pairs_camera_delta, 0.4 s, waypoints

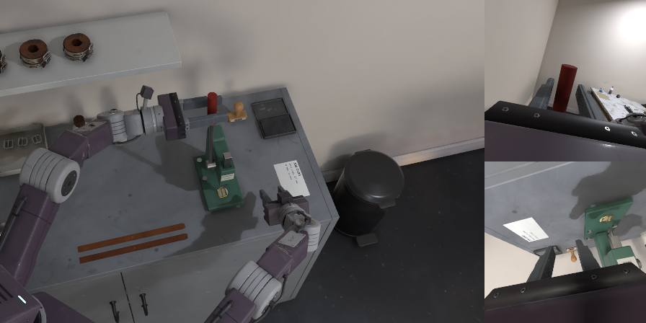R 83 88 1577, -26 -33 91, -96 18 -21, 42. L -55 -129 1382, 96 -18 21, 27 78 -57, 45. Camera 1484, 9 -51 -85

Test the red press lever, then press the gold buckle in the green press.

R: position x=-2 y=-1 z=+0 | L: position x=+0 y=+0 z=+0
